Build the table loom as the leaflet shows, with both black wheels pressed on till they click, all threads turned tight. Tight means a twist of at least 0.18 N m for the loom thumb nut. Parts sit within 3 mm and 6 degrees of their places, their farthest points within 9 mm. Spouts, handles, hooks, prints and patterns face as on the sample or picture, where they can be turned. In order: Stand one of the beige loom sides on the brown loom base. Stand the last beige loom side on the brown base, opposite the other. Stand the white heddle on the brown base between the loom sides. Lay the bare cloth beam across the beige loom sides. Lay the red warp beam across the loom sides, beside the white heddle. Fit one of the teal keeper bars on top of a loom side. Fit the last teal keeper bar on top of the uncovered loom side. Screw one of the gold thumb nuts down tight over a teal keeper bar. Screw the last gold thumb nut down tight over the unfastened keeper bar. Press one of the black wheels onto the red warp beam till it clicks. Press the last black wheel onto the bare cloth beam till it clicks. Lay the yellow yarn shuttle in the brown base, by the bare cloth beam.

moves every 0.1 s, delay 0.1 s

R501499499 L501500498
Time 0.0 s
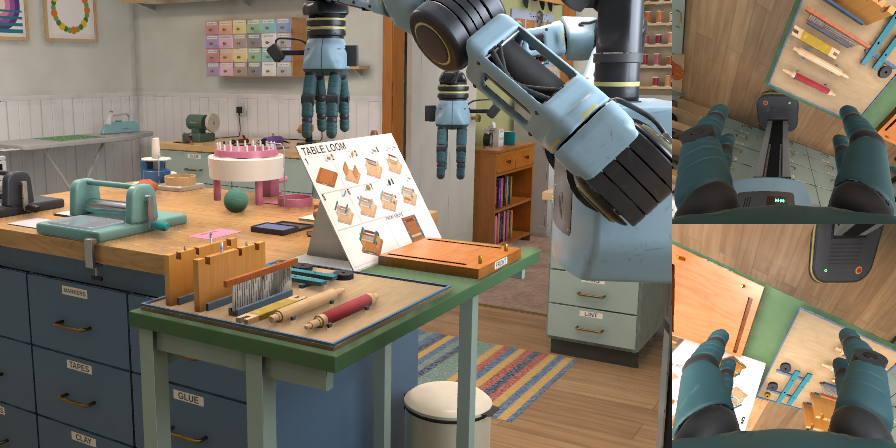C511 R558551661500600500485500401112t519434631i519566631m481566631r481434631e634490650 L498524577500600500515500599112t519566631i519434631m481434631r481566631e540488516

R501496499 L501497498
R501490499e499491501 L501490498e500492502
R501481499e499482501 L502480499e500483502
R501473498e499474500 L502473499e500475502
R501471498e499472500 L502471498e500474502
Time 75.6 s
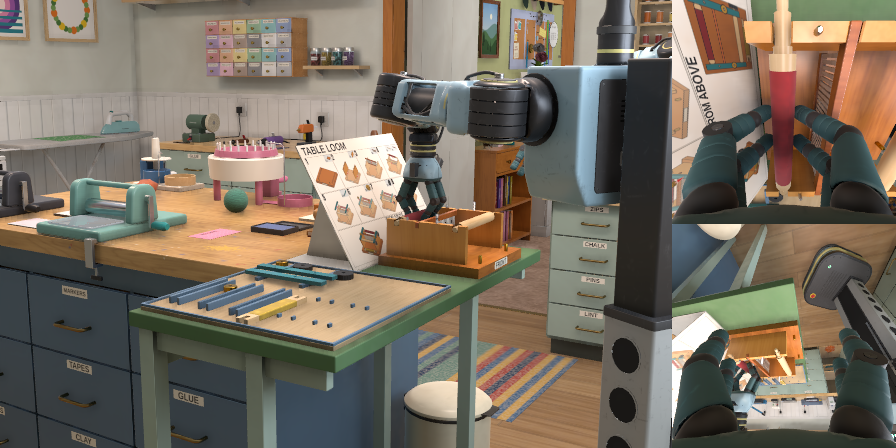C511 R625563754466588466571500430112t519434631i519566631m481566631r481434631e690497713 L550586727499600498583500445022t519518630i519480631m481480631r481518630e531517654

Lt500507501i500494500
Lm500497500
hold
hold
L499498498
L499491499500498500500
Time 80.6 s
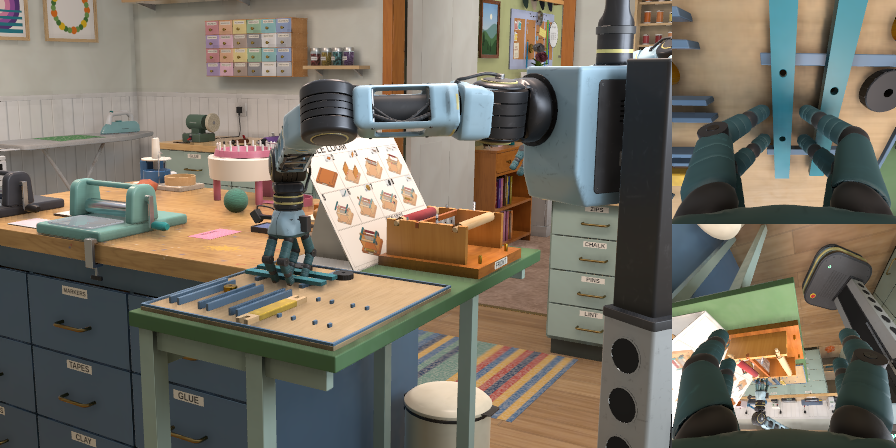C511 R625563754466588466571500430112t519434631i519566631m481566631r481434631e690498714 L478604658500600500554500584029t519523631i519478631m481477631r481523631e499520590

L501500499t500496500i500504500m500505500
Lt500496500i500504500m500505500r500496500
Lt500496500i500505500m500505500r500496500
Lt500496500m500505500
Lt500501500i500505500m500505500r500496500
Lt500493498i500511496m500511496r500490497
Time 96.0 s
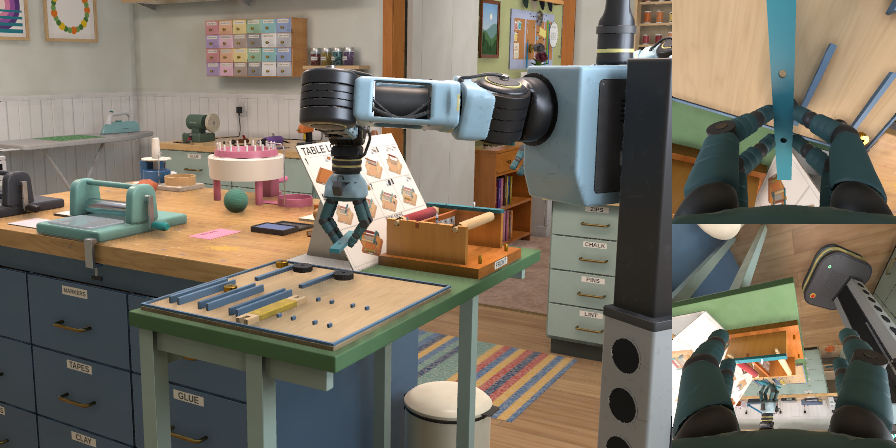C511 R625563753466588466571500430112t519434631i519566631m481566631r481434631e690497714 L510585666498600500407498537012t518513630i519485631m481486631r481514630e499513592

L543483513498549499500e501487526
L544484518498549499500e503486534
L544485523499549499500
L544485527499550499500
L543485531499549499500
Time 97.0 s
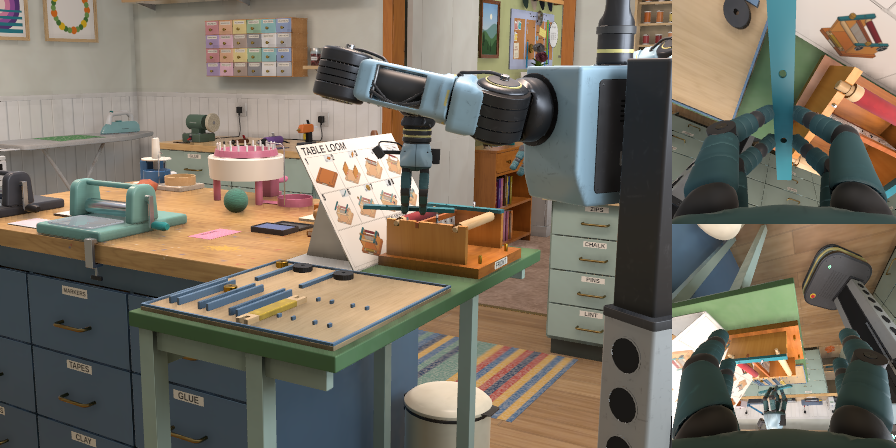C511 R625563754466588466571500430112t519434631i519566631m481566631r481434631e690497714 L544573685497600498519503598012t518513630i519485631m481486631r481514630e506505622

L522500518500525500500
L518506514500516500500
L511510508500510499500
L504510503500506499500
L501507499501503500500t500466477i500549452
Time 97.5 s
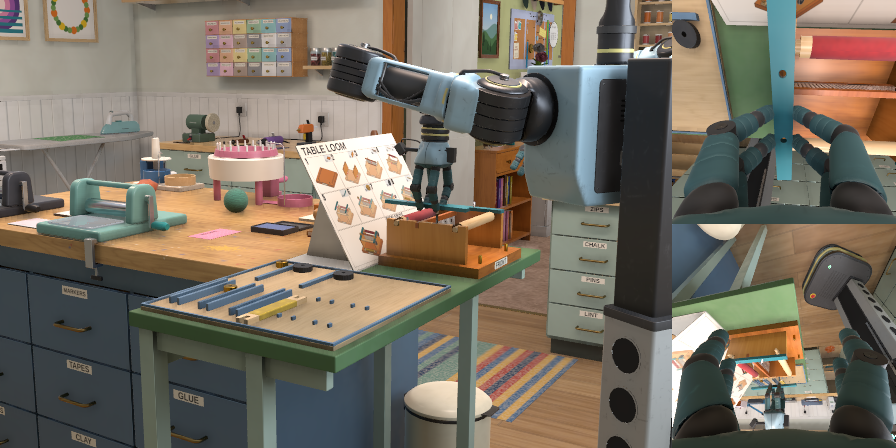C511 R625563754466588466571500430112t519434631i519566631m481566631r481434631e690497714 L553575693496600497555504584012t518513630i519485631m481486631r481514630e511505633

hold
L500500498
hold
hold
hold
hold
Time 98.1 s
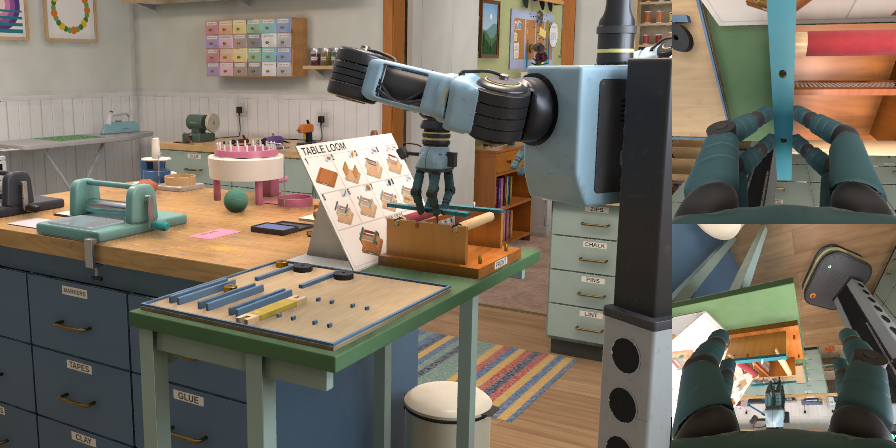C511 R625563754466588466571500430112t519434631i519566631m481566631r481434631e690497714 L553576693496600498556504583012t518513630i519485631m481486631r481514630e511505633

L499500498
hold
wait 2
L499500499
L499501499499500498500
L498502500
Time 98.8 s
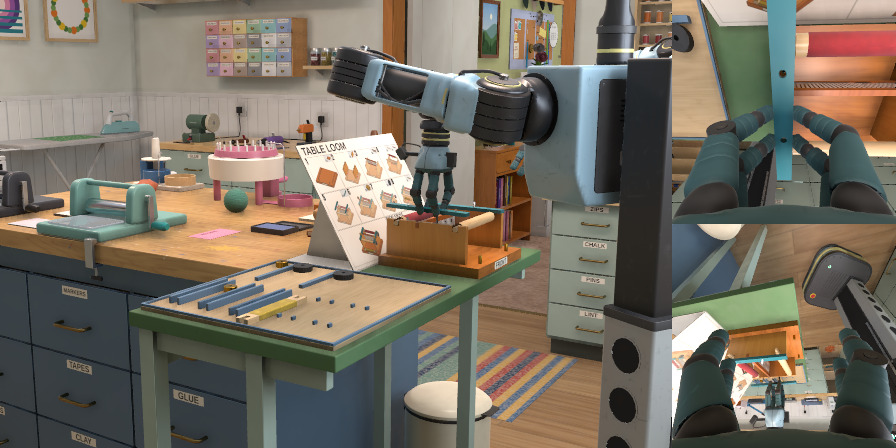C511 R625563754466588466571500430112t519434631i519566631m481566631r481434631e690497714 L552576693496600498556504583012t518513630i519485631m481486631r481514630e511505632

L498503499499500498500
L499505499
L500506499
L500507499
L500507499
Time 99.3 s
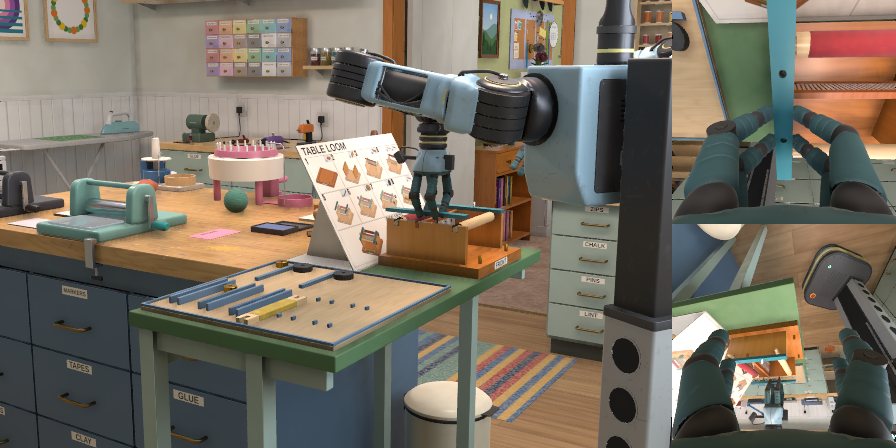C511 R625563754466588466571500430112t519434631i519566631m481566631r481434631e690497714 L552578693498600497556503583012t518513630i519485631m481486631r481514630e511507632

L500507499
L500507498
L500507498
L500507499i500549451m500549452
L500505499
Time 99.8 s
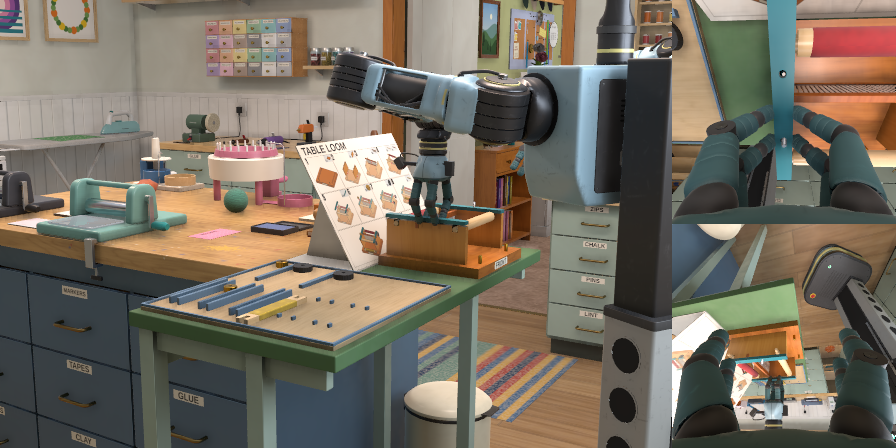C511 R625563754466588466571500430112t519434631i519566631m481566631r481434631e690497714 L552582693498600497556503583012t518513630i519485631m481486631r481514630e511508633

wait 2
Lt500475486i500541470m500540471r500461473
Lt500492497i500514494m500514494r500487495
Lt500501500i500499500m500499500r500501500
L500499499t500503500i500497500m500497500r500503500
L499493498500498500500t500505500i500495500m500494500r500505500
L498483498500496500500t500502500i500498500m500498500r500502500
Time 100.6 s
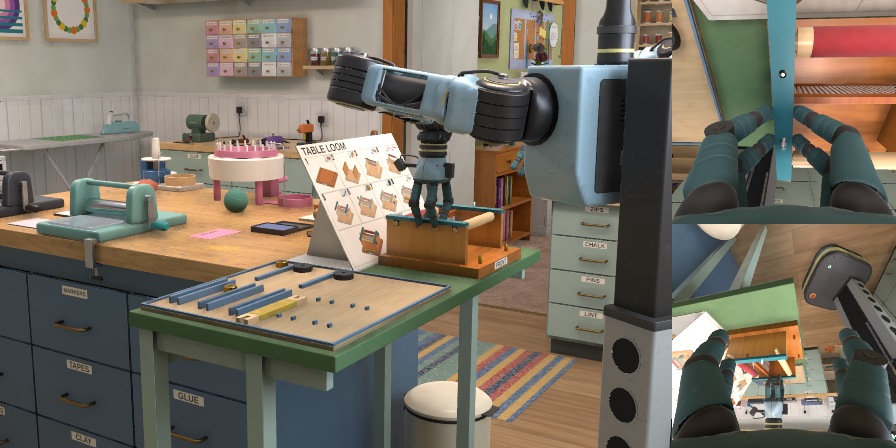C511 R625563754466588466571500430112t519434631i519566631m481566631r481434631e690497714 L552582693498600497556503583017t518516630i519482631m481483631r481517631e511509633

L494471496501494500500t500509501i500491500m500491500r500509500
L487461494501491500500t500510501i500491500m500491500r500509500
L475457490502483501500
L463456487503474501500r500505500
L453457483504468502500t500502500m500498500
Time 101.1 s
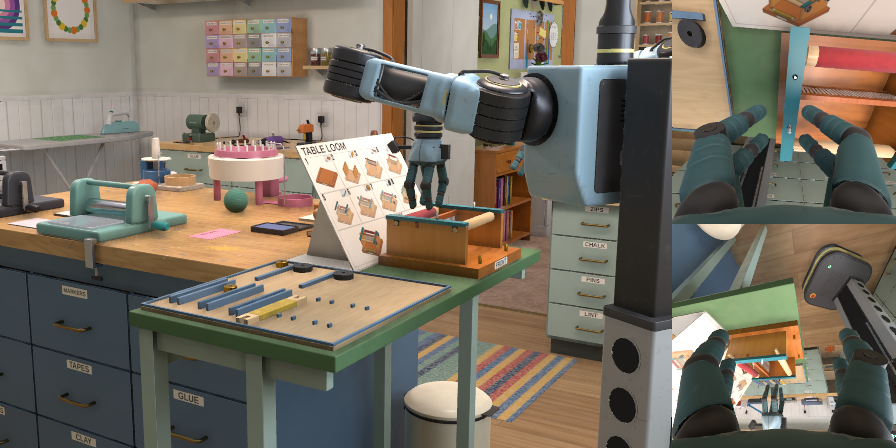C511 R625563754466588466571500430112t519434631i519566631m481566631r481434631e690497714 L548570692498600498546502589038t518527631i519473631m481473631r481526631e509504628

L447458481504466501500e488488459
L444459481504466501500
L443460481504466501500
L442461483504465501500
L441461484504463500500
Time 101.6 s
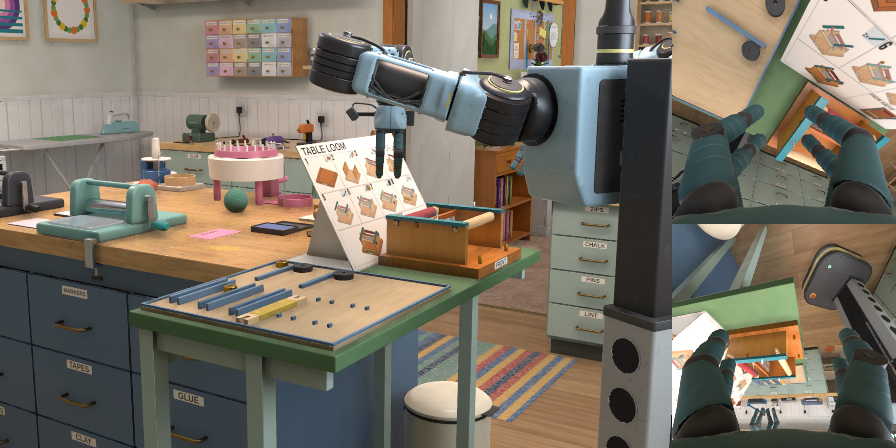C511 R625563754466588466571500430112t519434631i519566631m481566631r481434631e690498714 L526552685497600504500496600041t518529631i519471631m481471631r481529631e503500610

L440461486505461500500
L440462488505459499500
L440463491506456499500e502491490
L441464495507454498500e503490498
L445468501507452498500
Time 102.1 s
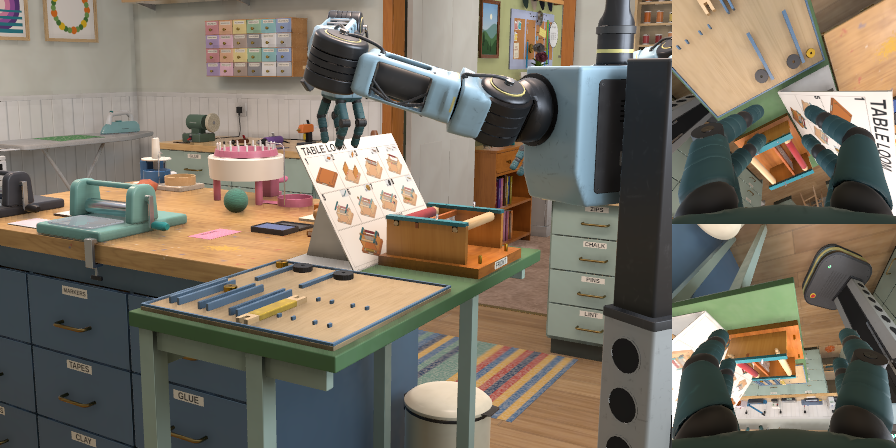C511 R625563754466588466571500430112t519434631i519566631m481566631r481434631e690497714 L498535680495599509440489579041t518529631i519471631m481471631r481529631e503498600

L450474508508451497500
L458482516508450497500
L465490522509450496500
L472502525509450495500
L478514525509451495500
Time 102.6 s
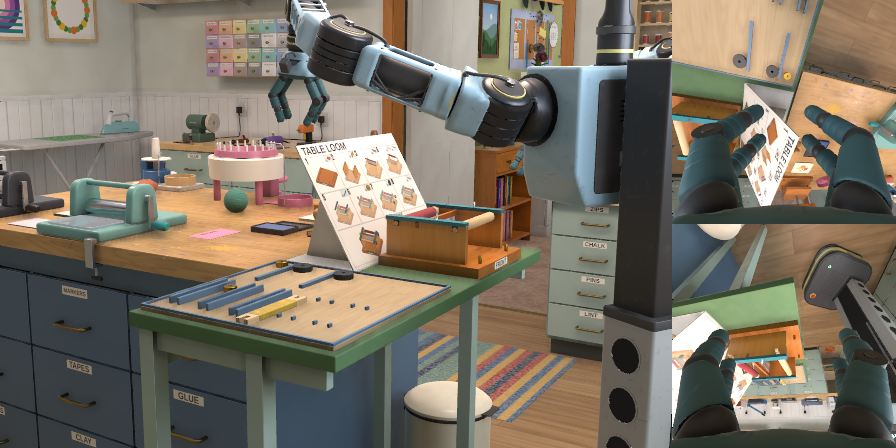C511 R625563754466588466571500430112t519434631i519566631m481566631r481434631e690498714 L479526686492598516402489519041t518529631i519471631m481471631r481529631e504495607

L482529523509454494500
L485541520509460495500
L487554516507473497500e496516506
L490564512504485498500
L493569508502493499500
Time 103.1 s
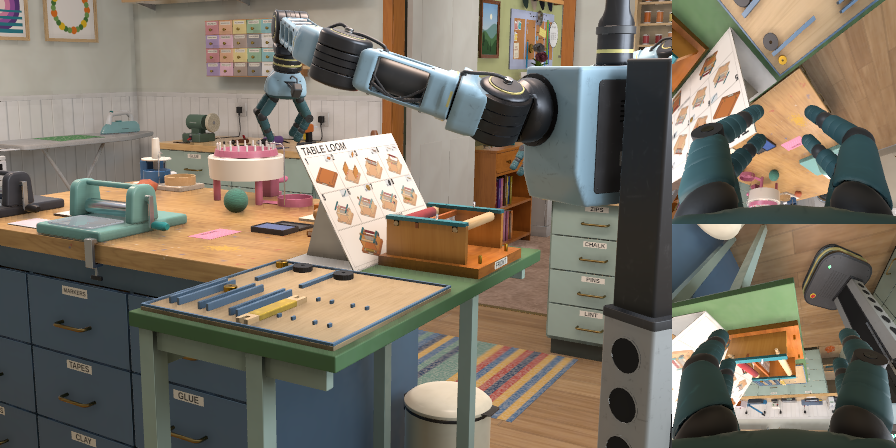C511 R625563754466588466571500430112t519434631i519566631m481566631r481434631e690497713 L472541695489597521407498463041t518529631i519471631m481471631r481529631e504501612

L496572505501496500500
L498573503501497500500
L500573501501497500500
L501569500
L501563499501498500500
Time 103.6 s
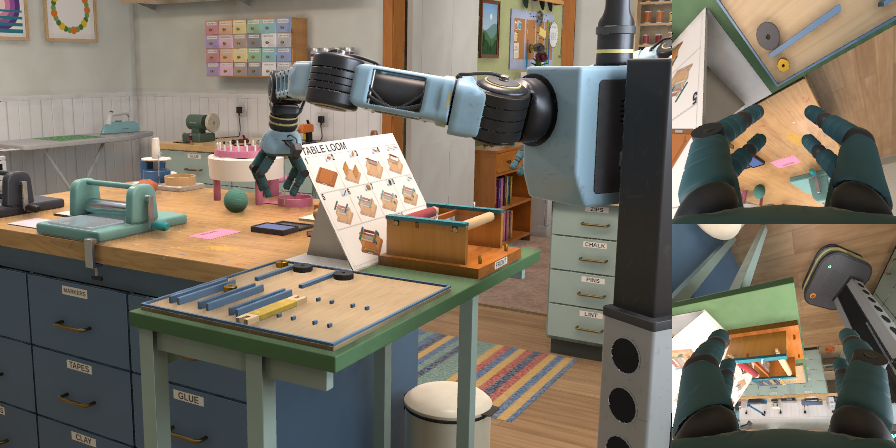C511 R625563754466588466571500430112t519434631i519566631m481566631r481434631e690498713 L470571697489597522410499457041t518529631i519471631m481471631r481529631e502511613

L501554498
L501545498501499500500
L501533499
L501523499
L501512499
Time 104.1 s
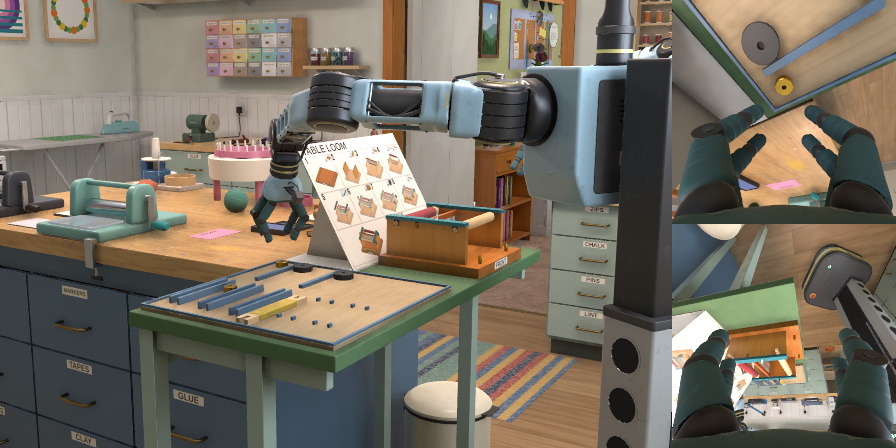C511 R625563754466588466571500430112t519434631i519566631m481566631r481434631e690497713 L470591697489597522411500455041t518529631i519471631m481471631r481529631e502517615

hold
L501501499
hold
hold
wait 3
L502499499
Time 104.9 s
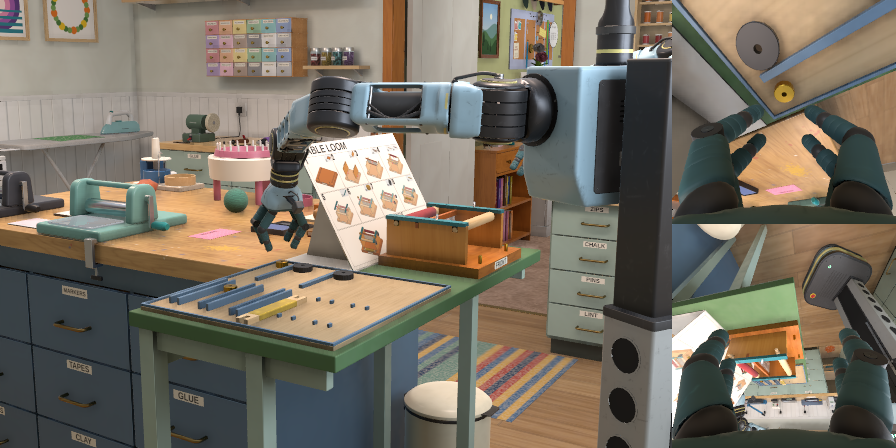C511 R625563754466588466571500430112t519434631i519566631m481566631r481434631e690498713 L470594697489597523411500455041t518529631i519471631m481471631r481529631e502519615

Le502496504
hold
hold
hold
hold
L501504499500499500500
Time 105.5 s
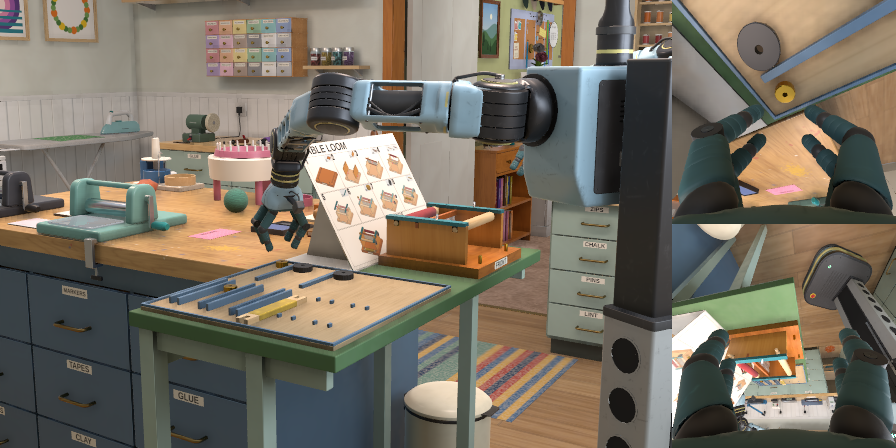C511 R625563754466588466571500430112t519434631i519566631m481566631r481434631e690498713 L470594697489597523411500455041t518529631i519471631m481471631r481529631e502518616

L501510499
L500516498
L500519498
L500517498
L501514498t500494500i500506500m500506500r500495500
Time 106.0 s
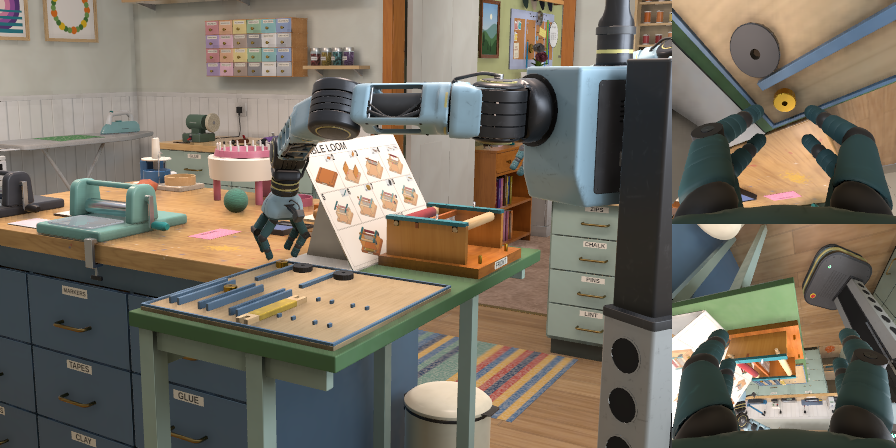C511 R625563754466588466571500430112t519434631i519566631m481566631r481434631e690498713 L470600697489597522411500454041t518529631i519471631m481471631r481529631e502520617

L501509498t500488500i500512500m500512500r500489500
Lt500488500i500512500m500512500r500489500
Lt500488500i500512500m500512500r500489500
Lt500497500i500506500m500505500r500490500
Lt500501499i500500499m500505500r500496500
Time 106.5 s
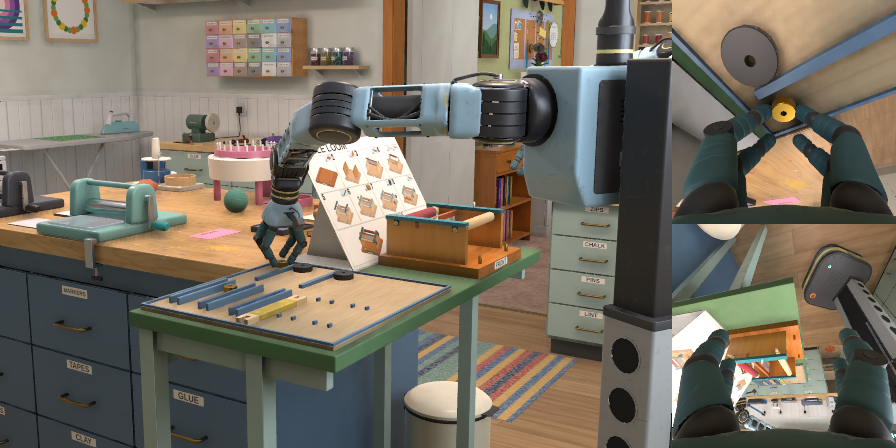C511 R625563753466588466571500430112t519434631i519566631m481566631r481434631e690498713 L470603697488597522411500454020t518517632i519481632m481485631r481515631e502521617

Lt500501499m500504500r500496500
L500500500t500493498i500509497m500505498r500497498
Lt500487496i500518494m500513494r500488495
Lt500482494i500525490m500519490r500482491
Li500526489m500517491r500483492
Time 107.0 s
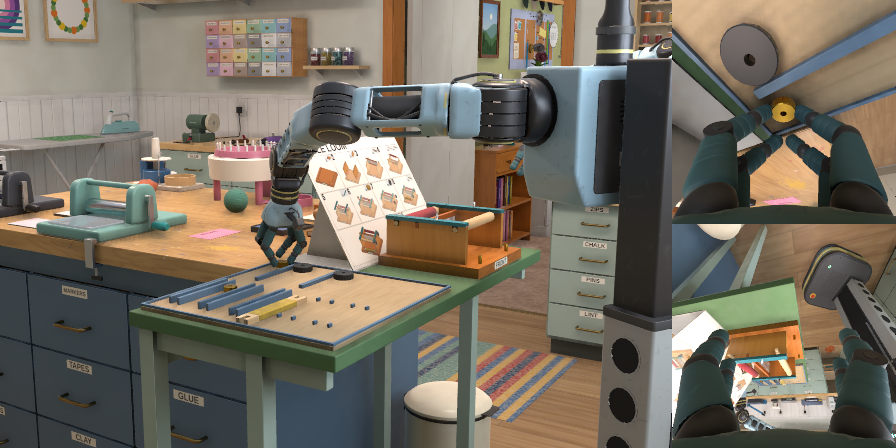C511 R625563754466588466571500430112t519434631i519566631m481566631r481434631e690498713 L470603697489597522411500454018t518516631i519482631m481495628r481507628e503521618

Lm500513493r500487493
hold
Lt500484493
hold
L501495499
L501488499
L501477498500501500500
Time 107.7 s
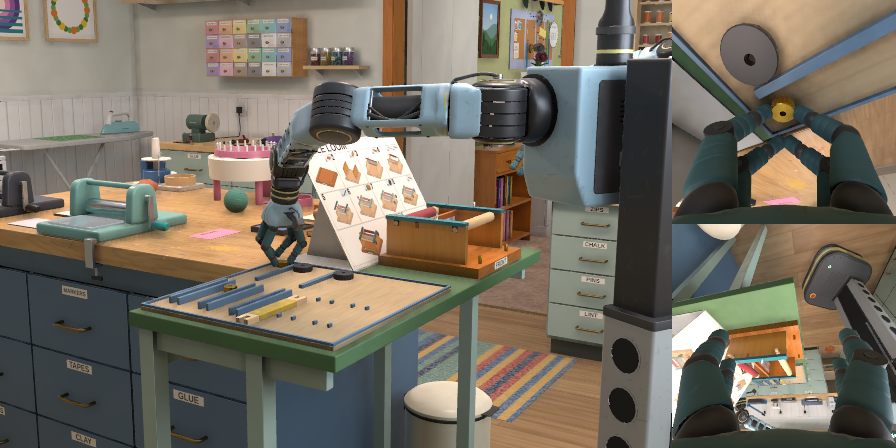C511 R625563754466588466571500430112t519434631i519566631m481566631r481434631e690498713 L470603697489597522411500454018t518516631i519482631m481495628r481506628e503521618

L501465497
L501454491500503500500
L502447481500504500500
L502448466499509500500
L503456452499515500500
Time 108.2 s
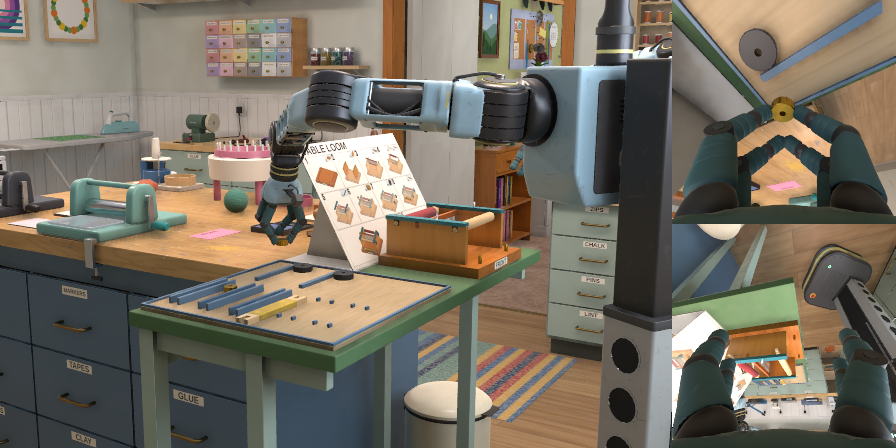C511 R625563754466588466571500430112t519434631i519566631m481566631r481434631e690498713 L470588695489597523410500457018t518516631i519481632m481495628r481506628e501515611

L511466446498521499500
L524475450498523499500
L540482466498522499500
L554487489499519499500
L561490509499516500500e500495502
